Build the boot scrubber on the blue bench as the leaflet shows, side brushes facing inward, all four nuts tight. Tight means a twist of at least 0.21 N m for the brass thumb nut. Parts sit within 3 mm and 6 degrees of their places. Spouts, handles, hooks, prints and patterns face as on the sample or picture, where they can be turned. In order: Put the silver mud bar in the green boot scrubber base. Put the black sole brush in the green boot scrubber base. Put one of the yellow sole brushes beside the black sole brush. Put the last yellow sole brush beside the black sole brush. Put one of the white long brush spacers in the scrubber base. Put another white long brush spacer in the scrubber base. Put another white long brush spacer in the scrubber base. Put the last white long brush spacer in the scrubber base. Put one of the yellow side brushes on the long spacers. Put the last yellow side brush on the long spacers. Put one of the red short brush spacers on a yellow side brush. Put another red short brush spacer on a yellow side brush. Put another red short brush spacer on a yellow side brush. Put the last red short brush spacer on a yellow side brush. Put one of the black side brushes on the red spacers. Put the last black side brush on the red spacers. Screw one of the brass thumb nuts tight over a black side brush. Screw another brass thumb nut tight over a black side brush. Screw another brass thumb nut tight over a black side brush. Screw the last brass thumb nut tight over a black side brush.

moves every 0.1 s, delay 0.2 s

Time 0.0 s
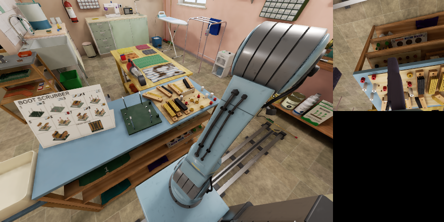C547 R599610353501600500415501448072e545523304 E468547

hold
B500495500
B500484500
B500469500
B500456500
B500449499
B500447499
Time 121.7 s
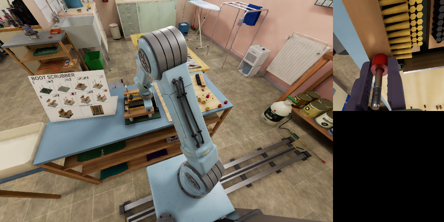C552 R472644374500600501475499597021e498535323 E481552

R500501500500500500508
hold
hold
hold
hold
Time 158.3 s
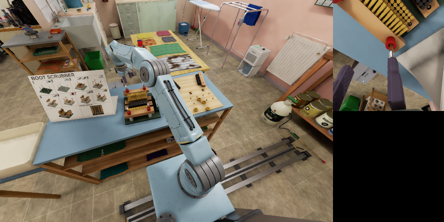C552 R435623414500600501466501406059e488568352 E481552

R547506518500514500500
R547505518500514500500
R546505518500514500500
R546505518500514500500
R547505518500514500500
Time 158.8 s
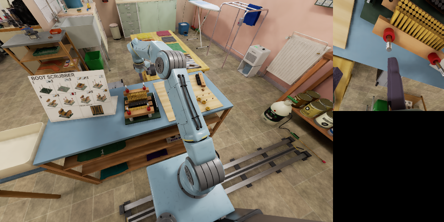C552 R462625423500600501442501418070e504561355 E481552

R546506517500513500500
R548506518500514499500e525502508
R547506518500514500500
R545509518500514500500
R542518516500513500500
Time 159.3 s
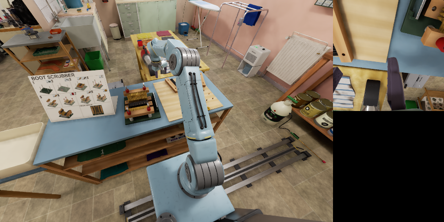C552 R487628433500600501423501437070e517560359 E481552

R534528513500510500500
R523539509500506500500
R511544505500503500500
R503537502
R501527500
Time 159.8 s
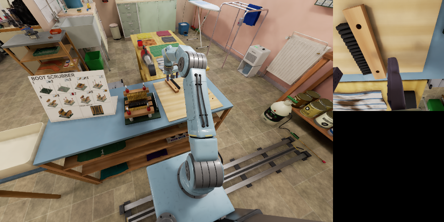C552 R506643440500600501412501452070e526566364 E481552

R500513500
hold
hold
hold
hold
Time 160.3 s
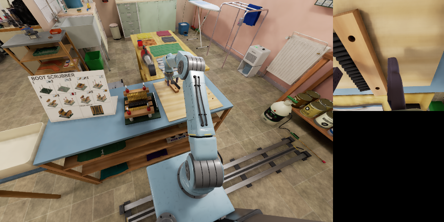C552 R506653440500600501412501452070e527571367 E481552

R502502508
R503504517
R504509522
R505513522
R503517514
R501518504
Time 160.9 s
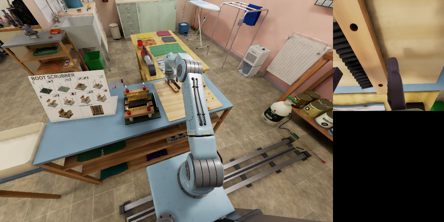C552 R507654446500600501412501452070e526579371 E481552

R500514500
R501511501
R502506501
R502501501
R502500501
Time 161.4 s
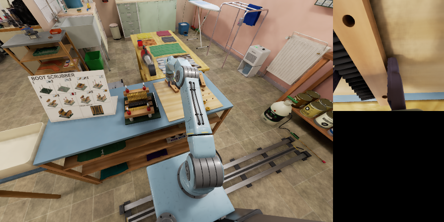C552 R508663450500600501412501452070e525587374 E481552

hold
hold
R500500500500500500460
R500500500500500500460
R500500500500500500460
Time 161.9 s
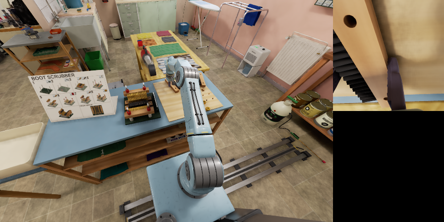C552 R509663450500600501412501452070e526588374 E481552

R500500500500500500460
R500500500500500500490
R500500500500500500490
R500500500500500500490
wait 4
R500491500
R500481500
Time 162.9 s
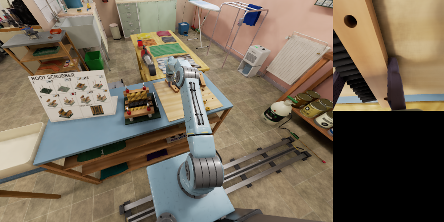C552 R509663450500600501412501452059e526588374 E481552

R500468500
R499459499
R497454495500498500500
R494452489500495500500
R487459478500490499500
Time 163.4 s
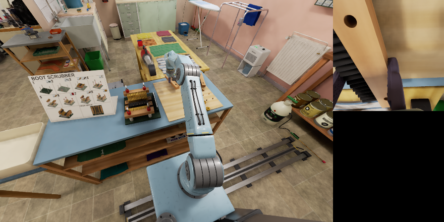C552 R509651450500600501412501452059e525582372 E481552

R481468467500486499500
R476479460500483500500e503456473
R475487456500481500500e504461473
R475491455500480500500
R474490455500480500500
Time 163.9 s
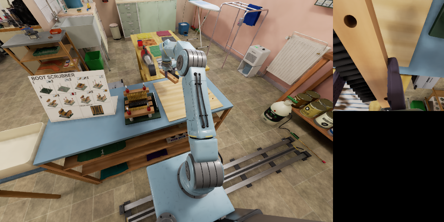C552 R501631436501600502424501435059e525561361 E481552

R474490455499481500500
R474492455499481500500
R474491455500480500500
R475490456500480500500
R474491455500480500500
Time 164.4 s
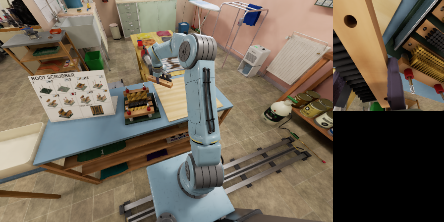C552 R486626411500600501454501411059e524544346 E481552

R474491455500480500500
R474491456500481500500
R474491455500481500500
R474491454500480500500
R475493457499481500500
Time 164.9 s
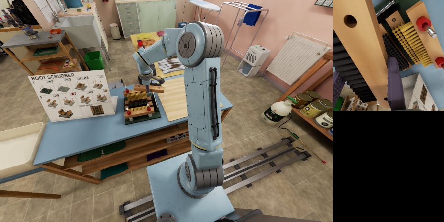C552 R472621387500600502490502401059e522534333 E481552

R478503463499484500500
R483514470500487500500
R490519483500492500500
R497518495
R500512500
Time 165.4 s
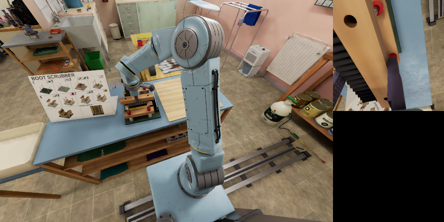C552 R459622365500600501523501403059e518530325 E481552

hold
hold
hold
R500501501
R500503500
R500504500
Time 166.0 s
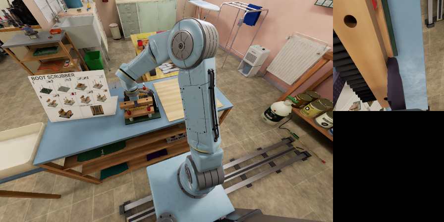C552 R458627364500600501525501403059e516532327 E481552

R500505500
R500507500
R500510500
R500517500
R500523500
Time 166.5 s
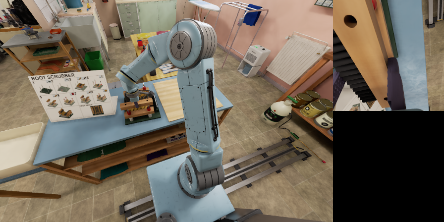C552 R458630364500600501525501403059e515533329 E481552

R500520500
R500512500
R500506500
hold
hold
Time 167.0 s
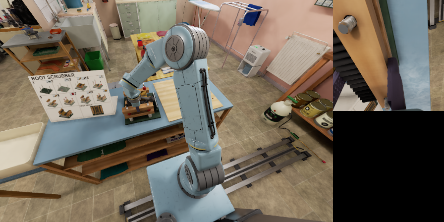C552 R458639364500600501525501403059e513536333 E481552

R500501500500500500510
R500501500500500500507
hold
hold
hold
